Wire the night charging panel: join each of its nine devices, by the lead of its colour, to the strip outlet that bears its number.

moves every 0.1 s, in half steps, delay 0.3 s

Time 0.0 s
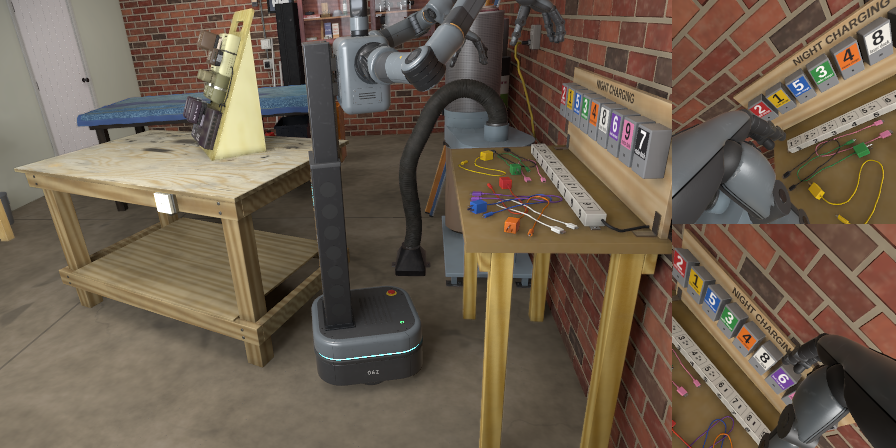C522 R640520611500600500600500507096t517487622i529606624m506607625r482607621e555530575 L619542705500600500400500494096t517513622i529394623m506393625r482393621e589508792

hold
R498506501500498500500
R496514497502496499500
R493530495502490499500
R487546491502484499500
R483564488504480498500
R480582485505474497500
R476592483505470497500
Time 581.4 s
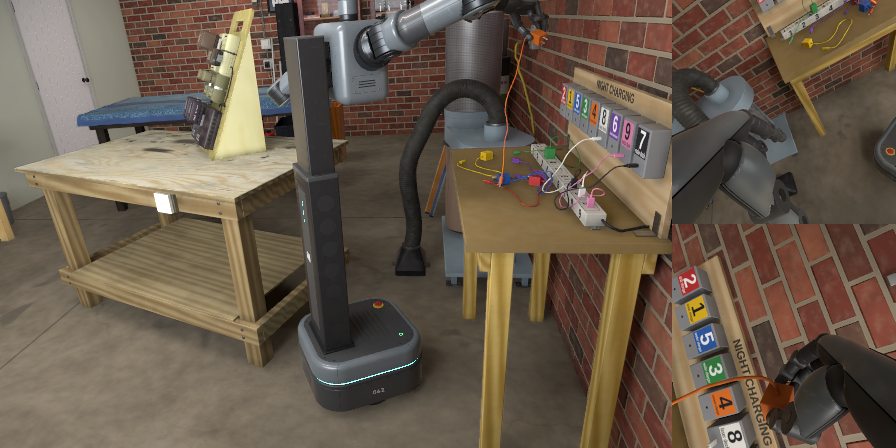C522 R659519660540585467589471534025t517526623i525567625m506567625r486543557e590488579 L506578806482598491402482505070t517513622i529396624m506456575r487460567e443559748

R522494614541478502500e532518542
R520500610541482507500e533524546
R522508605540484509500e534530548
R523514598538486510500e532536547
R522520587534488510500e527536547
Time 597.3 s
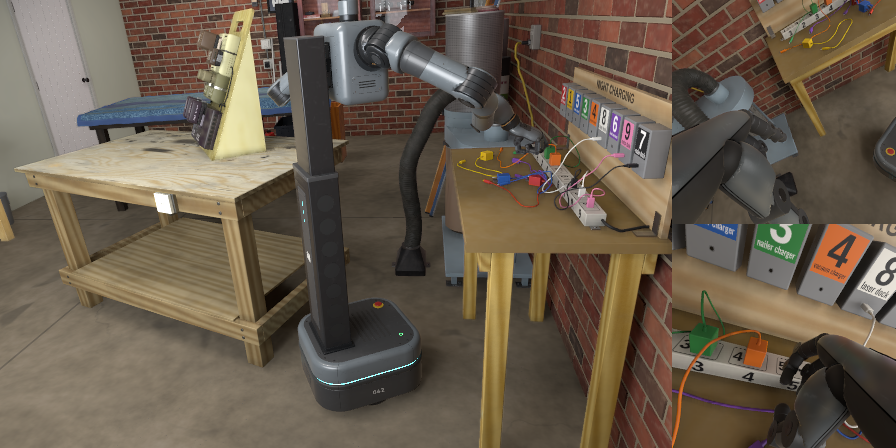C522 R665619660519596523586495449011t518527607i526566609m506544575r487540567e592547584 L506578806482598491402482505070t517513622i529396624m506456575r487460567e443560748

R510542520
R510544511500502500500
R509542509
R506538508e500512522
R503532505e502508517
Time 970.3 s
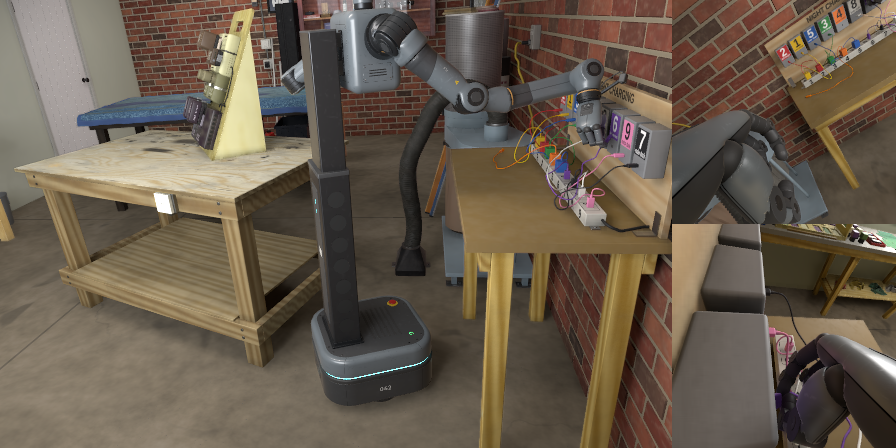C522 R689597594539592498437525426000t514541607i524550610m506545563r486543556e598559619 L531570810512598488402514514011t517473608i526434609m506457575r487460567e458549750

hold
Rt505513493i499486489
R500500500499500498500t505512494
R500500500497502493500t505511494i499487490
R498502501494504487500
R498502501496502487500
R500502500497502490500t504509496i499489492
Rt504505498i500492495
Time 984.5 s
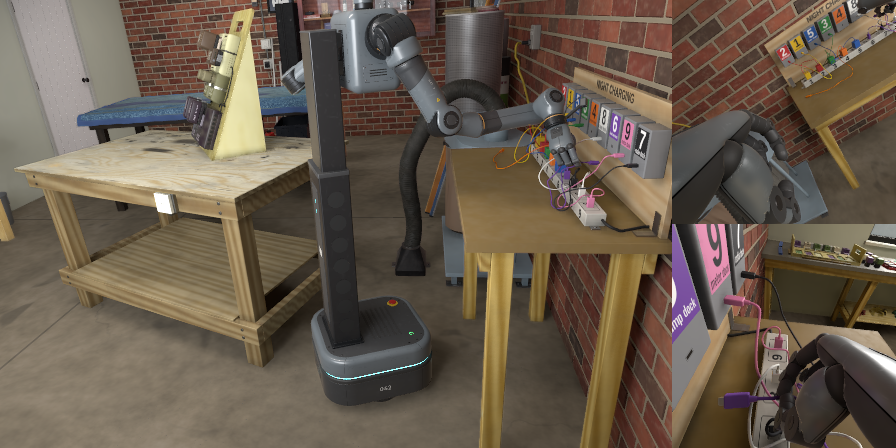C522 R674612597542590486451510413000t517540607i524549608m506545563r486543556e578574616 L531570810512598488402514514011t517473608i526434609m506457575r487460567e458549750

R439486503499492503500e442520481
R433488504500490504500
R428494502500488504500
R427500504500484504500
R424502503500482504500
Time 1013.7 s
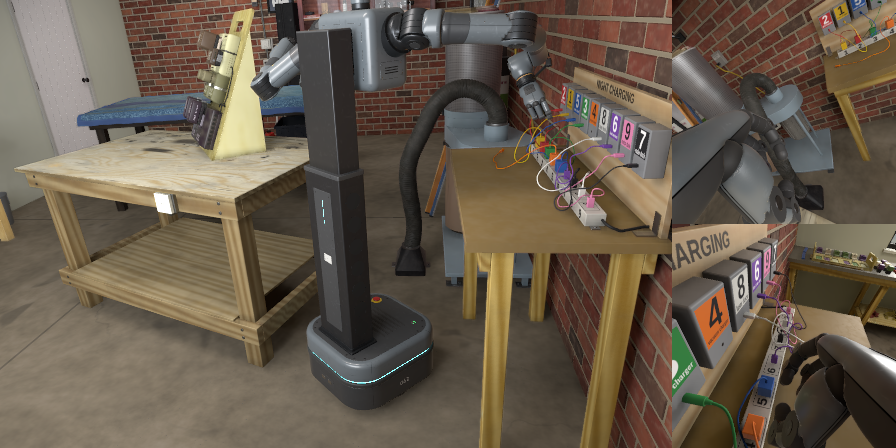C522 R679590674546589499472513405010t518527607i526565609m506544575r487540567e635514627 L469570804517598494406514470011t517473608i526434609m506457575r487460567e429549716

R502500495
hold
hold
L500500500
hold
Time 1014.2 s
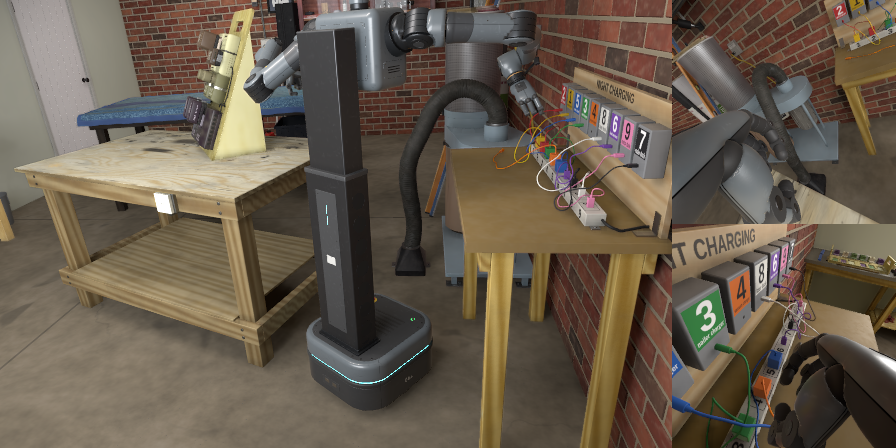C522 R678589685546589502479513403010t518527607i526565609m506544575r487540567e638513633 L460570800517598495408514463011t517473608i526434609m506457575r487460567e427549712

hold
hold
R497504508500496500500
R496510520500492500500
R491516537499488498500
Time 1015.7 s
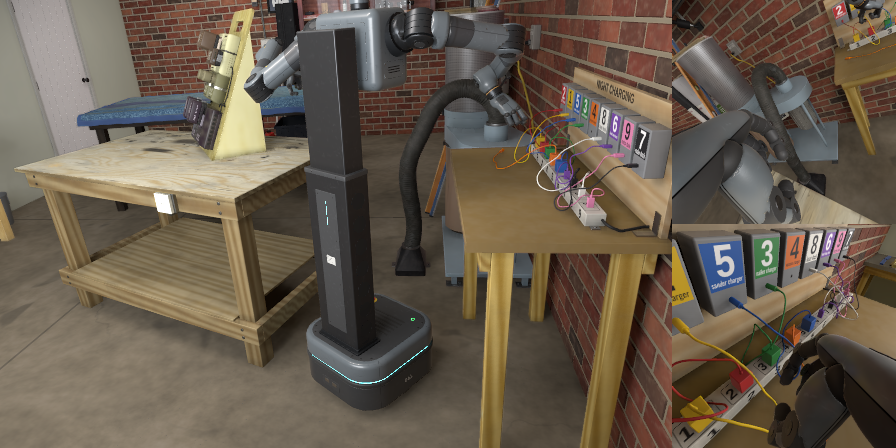C522 R670606720543588522523513404010t518527607i526565609m506544575r487540567e636525658 L460570800517598495408514463011t517473608i526434609m506457575r487460567e427549712

R484546581501468497500
R489548565502472499500
R498550547502478499500
R505546529500486500500
R508538512500492500500
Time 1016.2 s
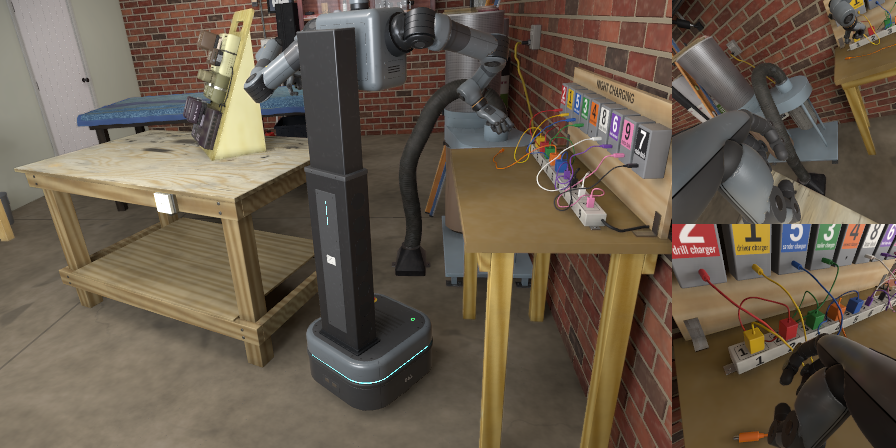C522 R664617743538586533550511414010t518527607i526565609m506544575r487540567e630531672 L460570800517598495408514463011t517473608i526434609m506457575r487460567e427549712

R508526503502496499500
R505518497
hold
hold
R502500499
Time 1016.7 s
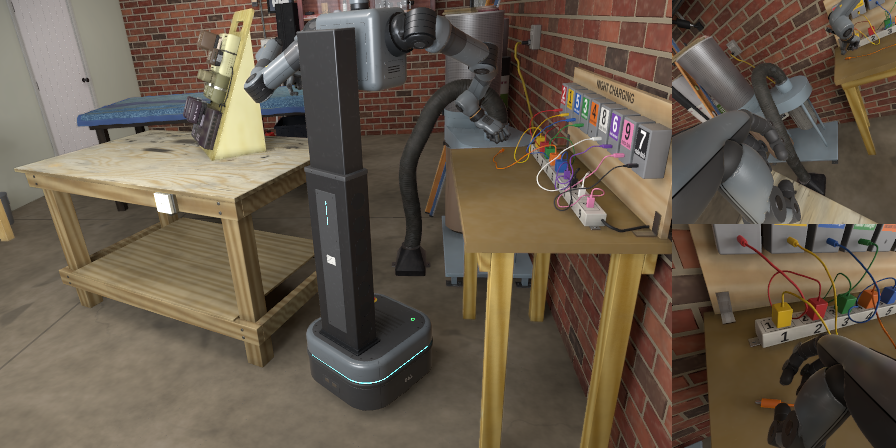C522 R665628750534586538560511421011t518527607i526565609m506544575r487540567e625537679 L461570800517598495408514463011t517473608i526434609m506457575r487460567e427549712

hold
hold
R503506501500502500500
R505514502500504500500
R506526504500508500500
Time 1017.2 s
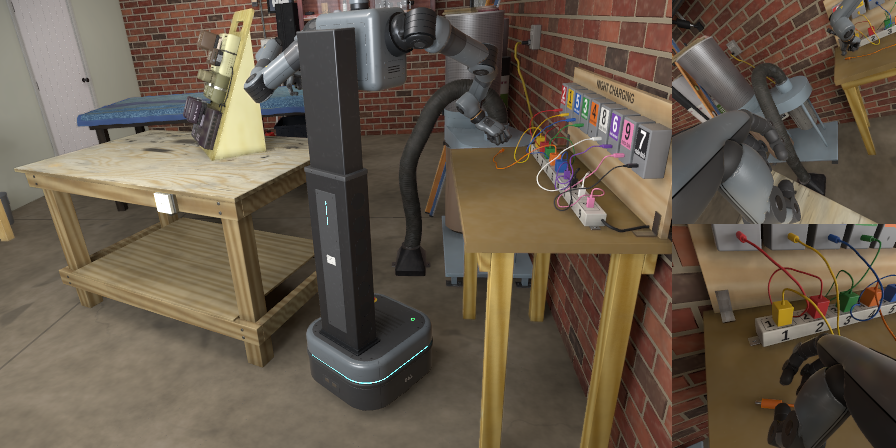C522 R665629750534586538560512421011t518527607i526565609m506544575r487540567e624538679 L460570800517598495408514463011t517473608i526434609m506457575r487460567e427549712

R511534504500512500500
R508534503500512500500
R505530502500508500500
R502524499
R502518499
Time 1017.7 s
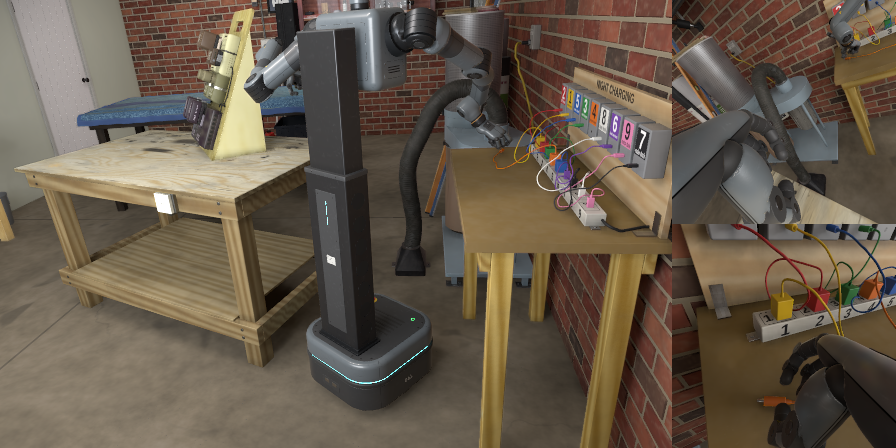C522 R667634751536586536556512418011t518527607i526565609m506544575r487540567e619541684 L461570800517598495408514463011t517473608i526434609m506457575r487460567e427549712

R500512500
R500508500
hold
hold
hold
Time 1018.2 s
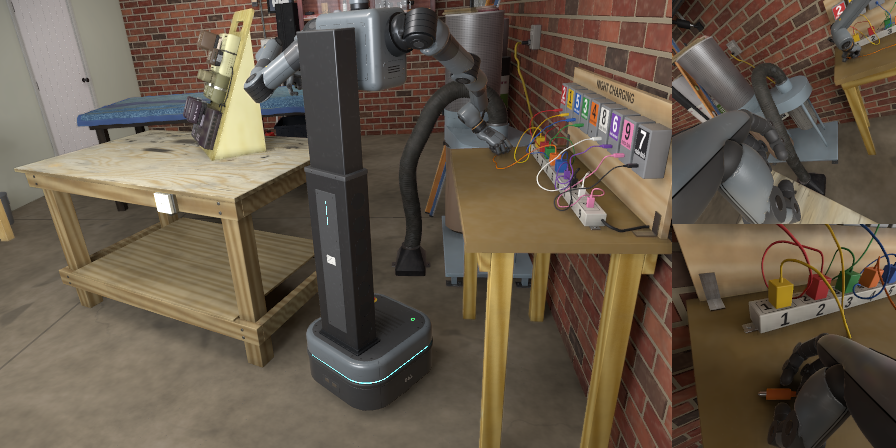C522 R668640751537586535553512416011t518527607i526565609m506544575r487540567e613545689 L460570800517598495408514463011t517473608i526434609m506457575r487460567e427549712

R500504500t500505500i500495500
R500506500
hold
Ri500495500
Ri500495500
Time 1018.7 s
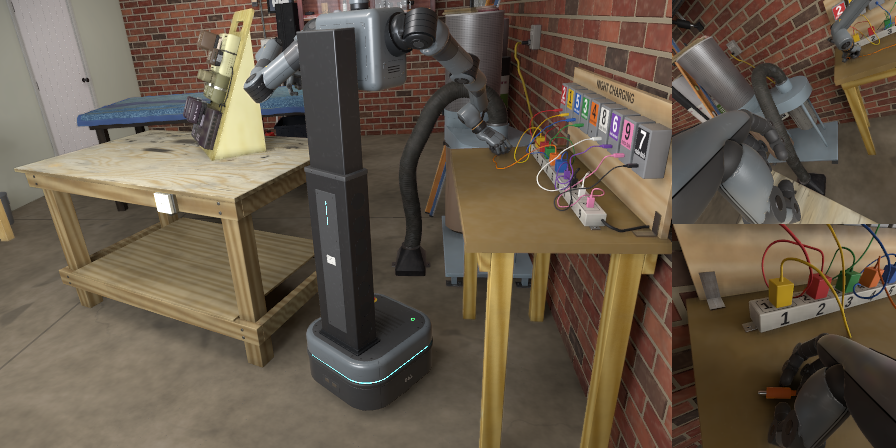C522 R668641751537586535553511416006t518530607i525562609m506544575r487540567e612545690 L460570800517598495408514463011t517473608i526434609m506457575r487460567e427549712

Rt500501500
Rt500503500
Rt500501499m500500499
Rt501504498i500495498m500500498r500500498
Rt501507497i500492496m500500497r500500497
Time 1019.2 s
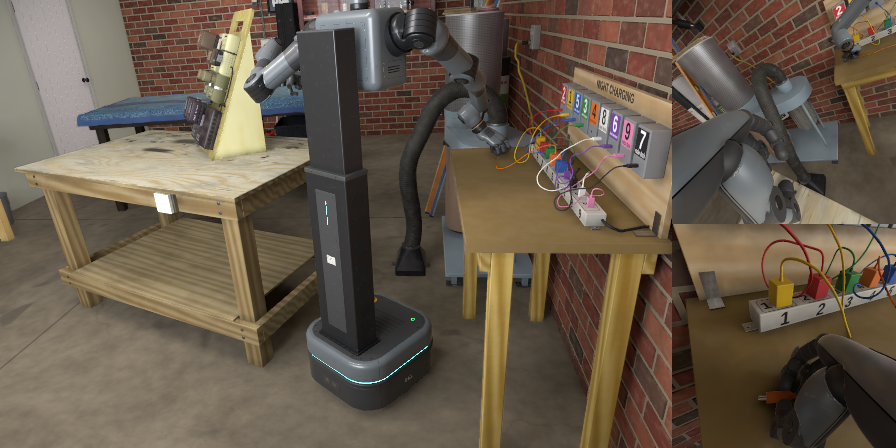C522 R668641751537586534553511416001t517532608i525557609m506544575r487540567e612545690 L460570800517598495408514463011t517473608i526434609m506457575r487460567e427549712

Rm500500497
Rt501508497i499493496m500500497r500500497
Ri499493496m500500497r500500497
Ri499492496m500500497
Rt502511495i499490494m500500497r500500497
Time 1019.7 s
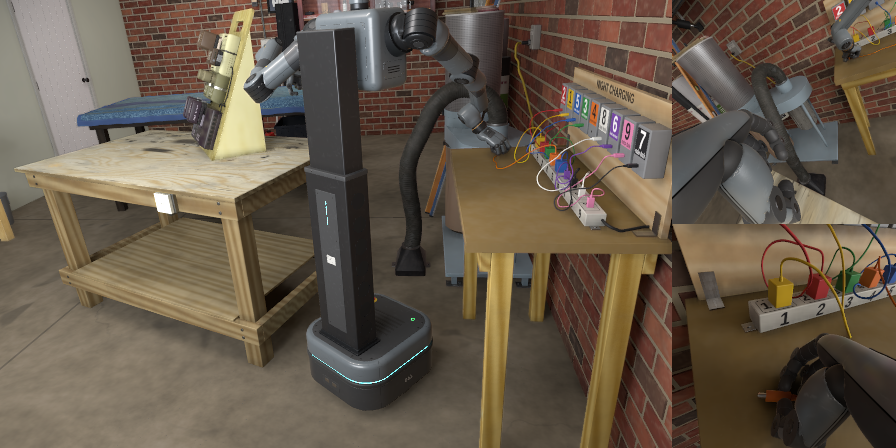C522 R668641750537586534553511416000t517533607i525555608m506544572r487540564e612545690 L460570800517598495408514463011t517473608i526434609m506457575r487460567e427549712

R498500501t502512495i499489494m500500497
R498494501m500500497r500500497
R501484502500502500500m500500497
R500470500500504500500t501508497i499492496m500500497r500501497
R500458500500504500500t501506498i499494497
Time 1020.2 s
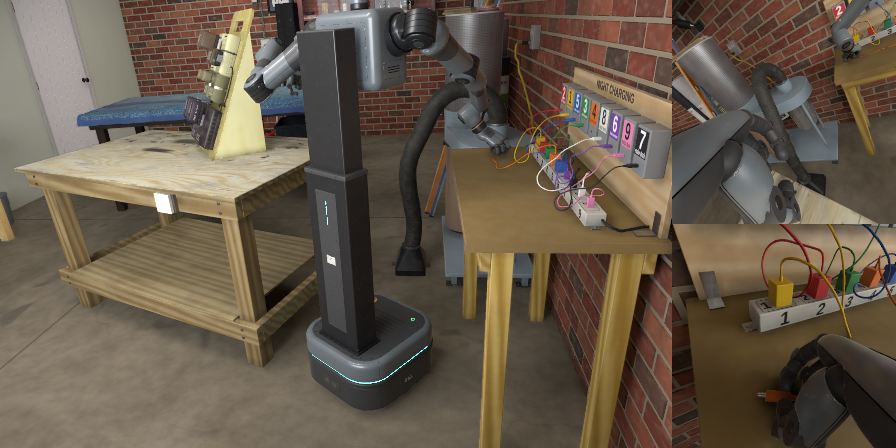C522 R668640751537586535553511416000t517534608i525555609m506544567r487540560e613545689 L460570800517598495408514463011t517473608i526434609m506457575r487460567e427549712

R500448500498506501500m500501498
R500440500496508502500r500501499
R502436495495512503500t502507497
R503438483494516505500t502508496i500492495r500501499
R503444470495522509500t502509496i499491495
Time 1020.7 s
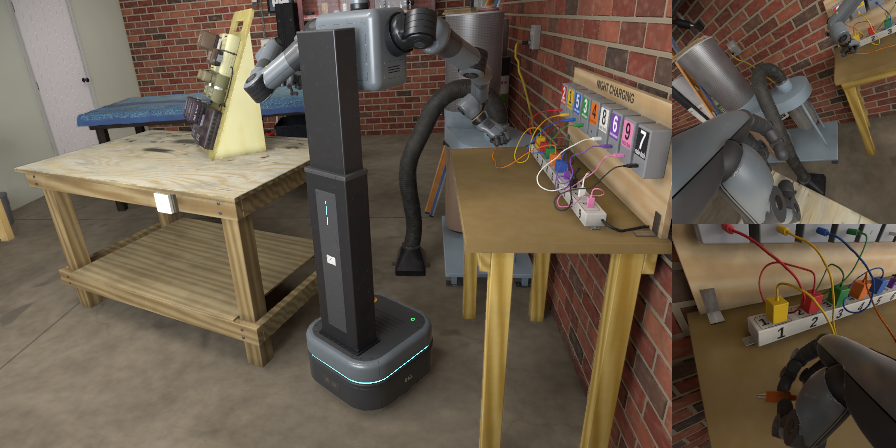C522 R668628751538587532549511413000t516534608i525555609m506545563r487542557e620539685 L460570800517598495408514463011t517473608i526434609m506457575r487460567e427549712

R503454452496526515500t502511495i499490494
R506464430498530519500t502512494i499489493
R510474411502532521500
R511480399507532523500e538494408
R510484393509530522500t503512494
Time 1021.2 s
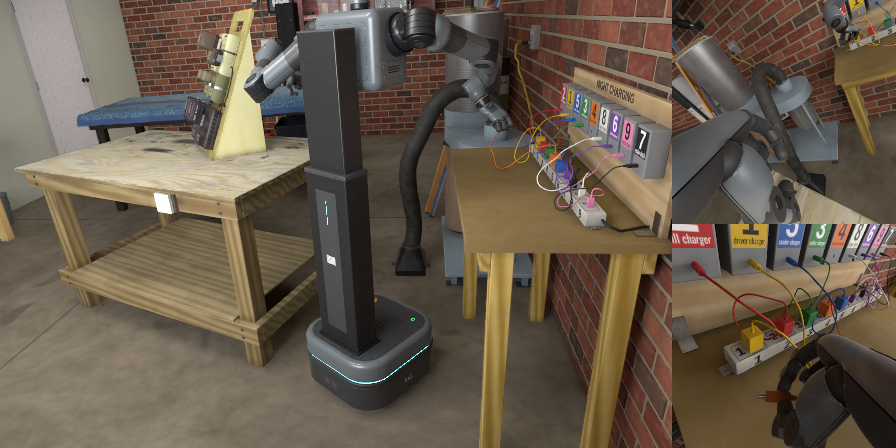C522 R668615742535591522531511406000t516534608i525554609m506545563r486543556e626532680 L460570800517598495408514463011t517473608i526434609m506457575r487460567e427549712

R510484388511528519500
R509484389511526514500
R508484392509526514500
R508484392508528512500
R508484392506528508500
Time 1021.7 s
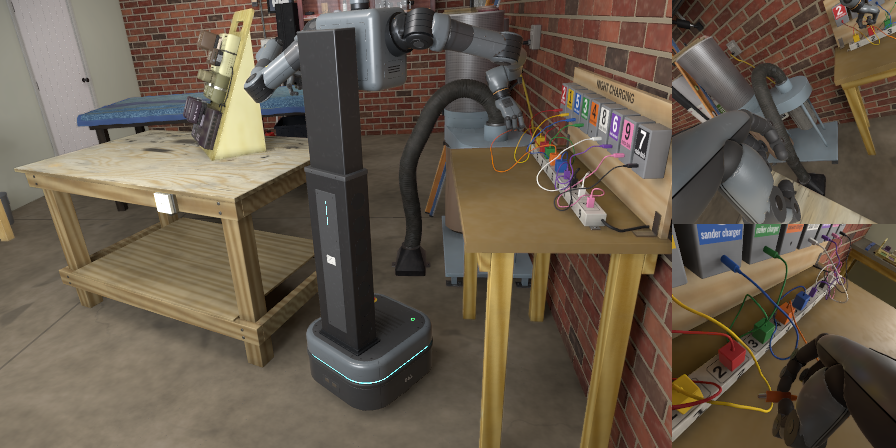C522 R671609714523595521502521402000t516534608i525554609m506545563r486543556e636529655 L461570800517598495408514463011t517473608i526434609m506457575r487460567e427549712

R508484392504528505500
R508484392502528504500
R508484392499530503500t503508496i500492495
R507484395498530501500t502506498i499495497
R508482396496530497500
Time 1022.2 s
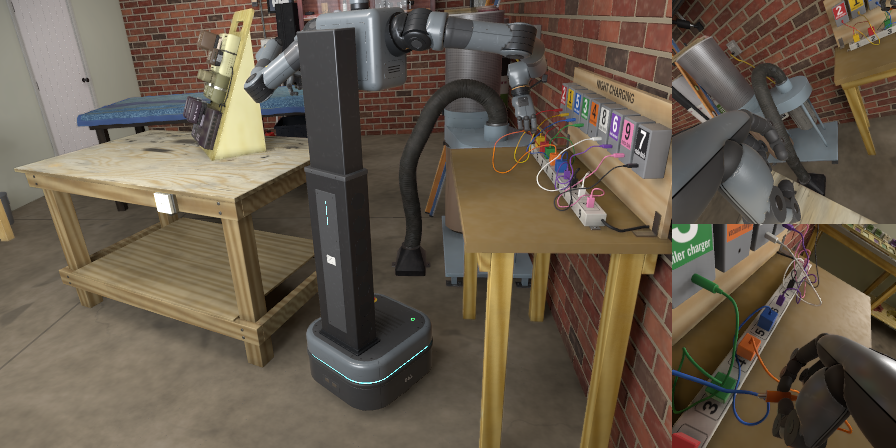C522 R673605685522595521475527407000t516534608i525554609m506545563r486543556e635522629 L461570800517598495408514463011t517473608i526434609m506457575r487460567e427549712

R511484404497530495500
R517486412498528492500
R527488427500524491500
R536492445502522490500
R540496463502516490500
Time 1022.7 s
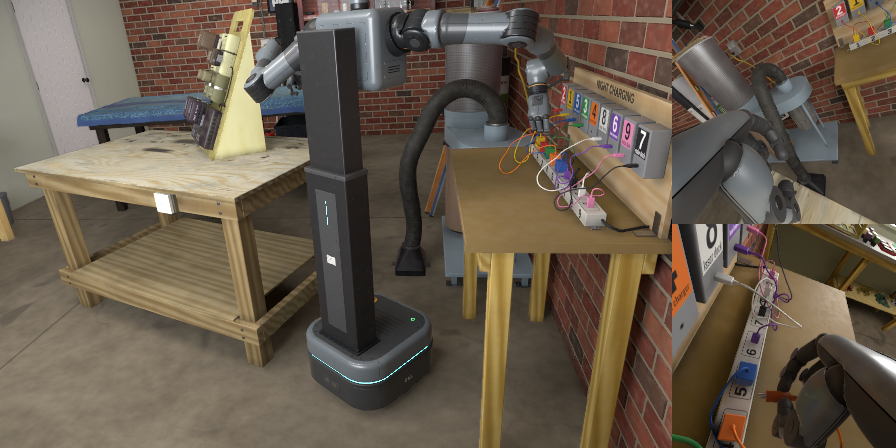C522 R676600657529595513451527417000t516534608i525555609m506545563r486543556e630512611 L460570800517598495408514463011t517473608i526434609m506457575r487460567e427549712

R539498479502512490500
R531500490
R520500495500504496500
R510500497
hold
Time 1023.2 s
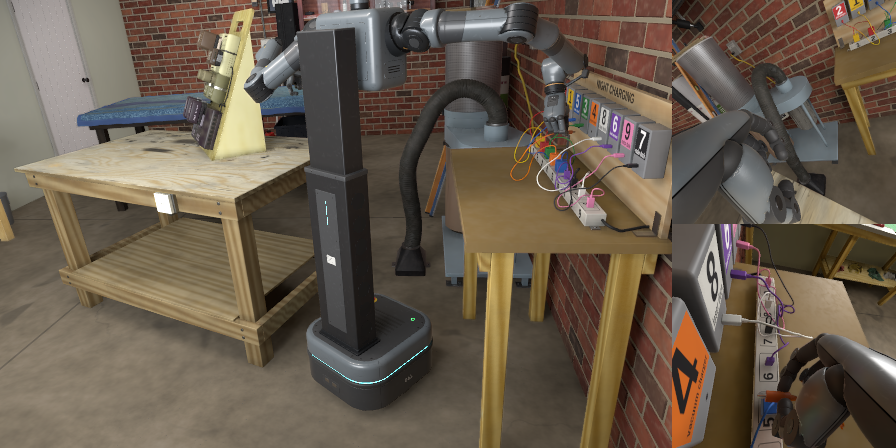C522 R686599646539592509440532427000t516534608i525555609m506545563r486543556e627509607 L461570800517598495408514463011t517473608i526434609m506457575r487460567e427549712

hold
hold
hold
hold
hold
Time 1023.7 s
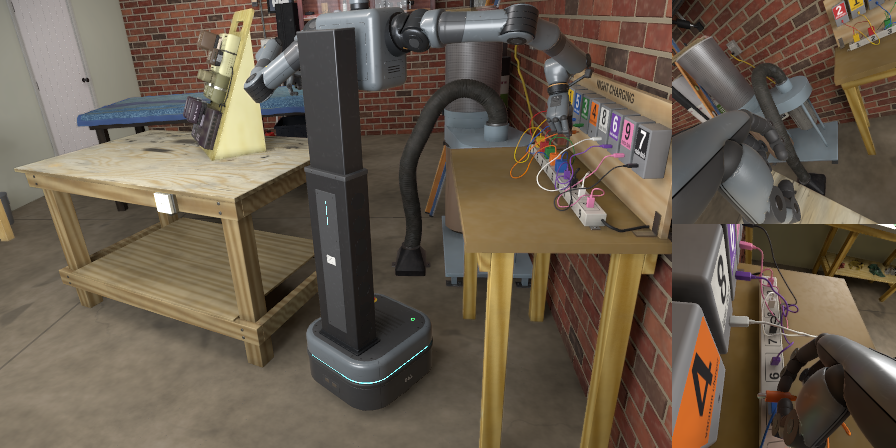C522 R688599645540591509440533427000t516534608i525555610m506545563r486543556e628510608 L460570800517598495408514463011t517473608i526434609m506457575r487460567e427549712

hold
hold
hold
hold
hold
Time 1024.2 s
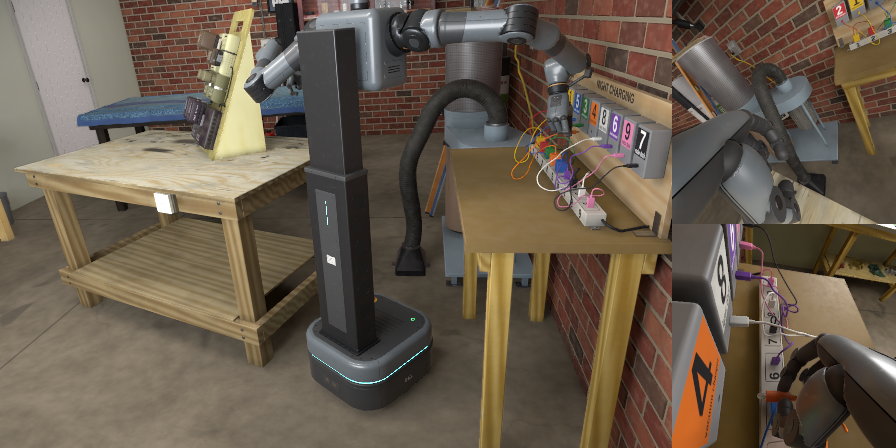C522 R688599645540591509440533427000t516534608i525555610m506545563r486543556e628510608 L460570800517598495408514463011t517473608i526434609m506457575r487460567e427549712

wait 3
R502500499
R510500497499496498500
R520502495500490496500
R527504491498488492500
R532504489497486493500
R529502491497490495500
R522500494
R516498497
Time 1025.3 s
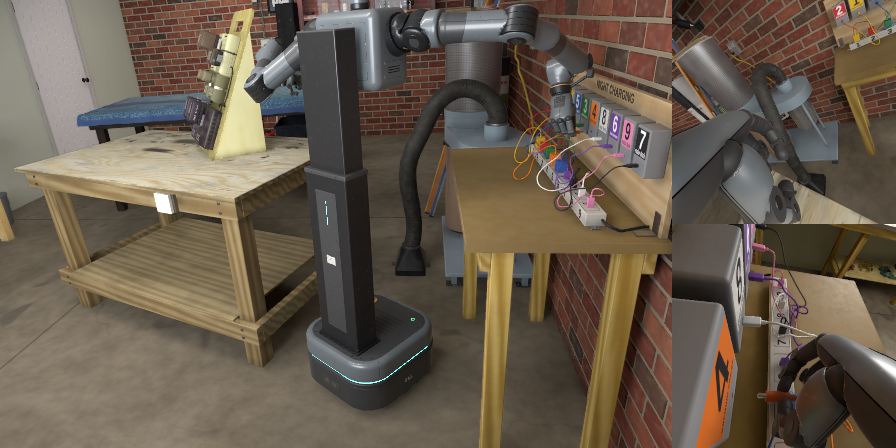C522 R692599644543590510445535424000t516534608i525555610m506545563r486543556e628510608 L461570800517598495408514463011t517473608i526434609m506457575r487460567e427549712

R513496498
R508496498
R505496497
Ri499493496
R505498497t503507496i500492495
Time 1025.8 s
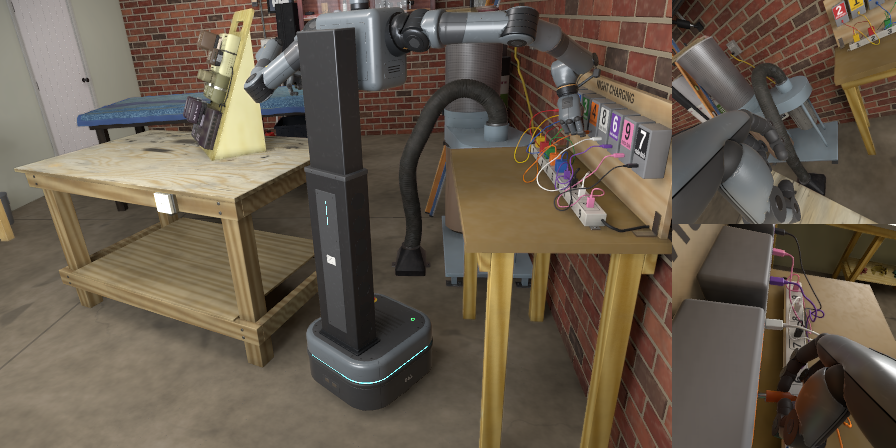C522 R698599643544589511450535421000t516534608i525555610m506545563r486543556e629511609 L461570800517598495408514463011t517473608i526434609m506457575r487460567e427549712

Rt503508496i499491494
Rt503510496i499490494
Rt503511495i499489493
Rt504512494i499488492
hold
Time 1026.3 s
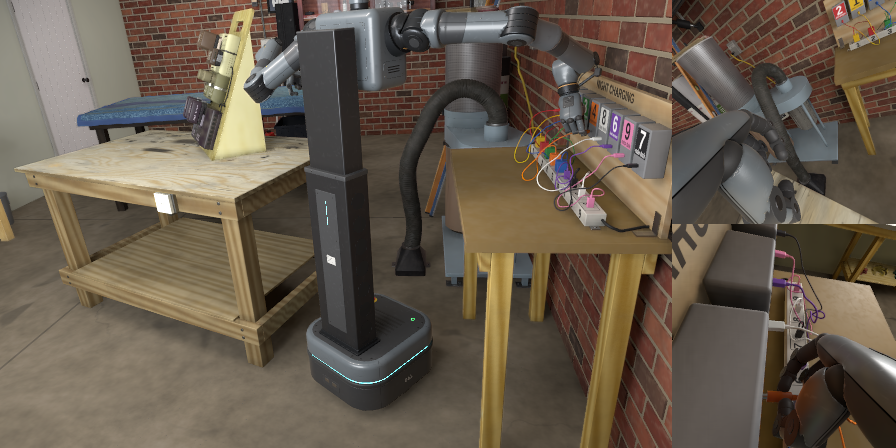C522 R699599642544589511450535421000t516534608i525555609m506545563r486543556e629511609 L460570800517598495408514463011t517473608i526434609m506457575r487460567e427549712

hold
R506500499t504514493i499486491
R508500498t505518490i499483487
R510500497t505519490i498482487
R511500499
R511500499
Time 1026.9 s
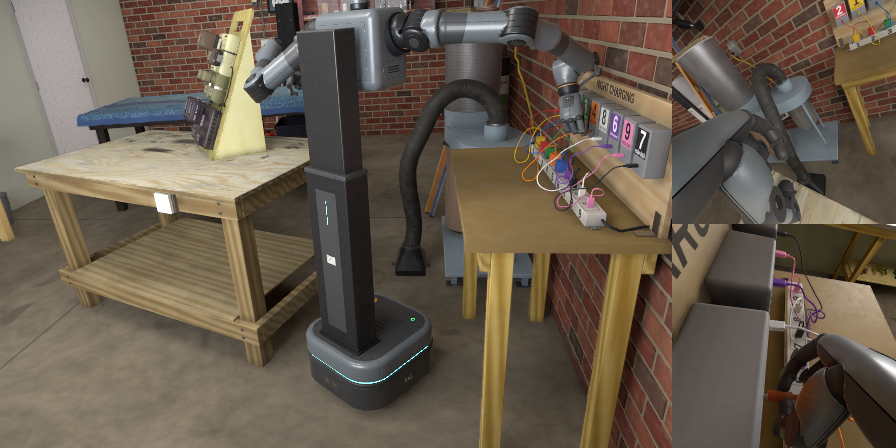C522 R699599642544589511450535421000t515535607i525555609m506545563r486543556e629511610 L460570800517598495408514463011t517473608i526434609m506457575r487460567e427549712

Ri499481486
R508498498t507518490
hold
Rt507520489i498479484
R510498497t508521488i499478483
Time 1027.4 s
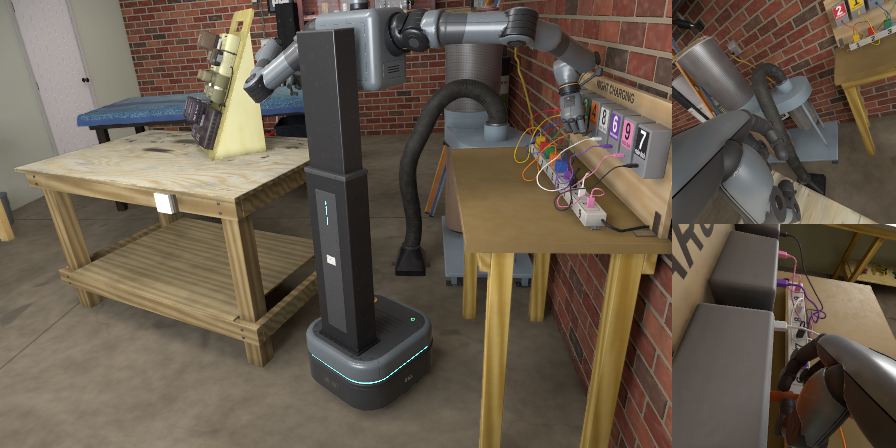C522 R699599642544589511450535421000t514536607i525555610m506545563r486543556e629512610 L460570800517598495408514463011t517473608i526434609m506457575r487460567e427549712

R513498498
R515498499
R515498499
hold
hold
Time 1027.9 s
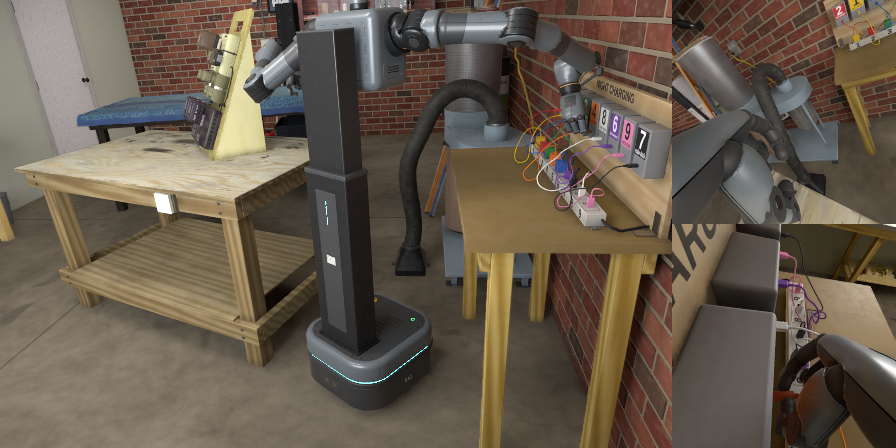C522 R700599642544589511449535421000t514537607i525555610m506545563r486543556e629512610 L460570800517598495408514463011t517473608i526434609m506457575r487460567e427549712

hold
hold
hold
R518496500
R522496500
